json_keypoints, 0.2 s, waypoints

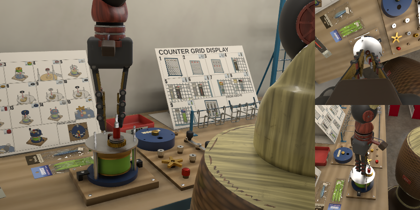R 429 -115 157, 0 0 -100, -86 -51 0, 23. Camera 84 472 385, 36 -89 -28, -93 -38 2
{"arm": {"points": [428.9, -115.6, 276.8, 447.8, -104.4, 156.8, 410.5, -126.4, 156.7]}}

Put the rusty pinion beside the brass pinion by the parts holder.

{"arm": {"points": [427.3, -114.5, 272.8, 446.8, -103.5, 152.9, 409.5, -125.5, 152.7]}}
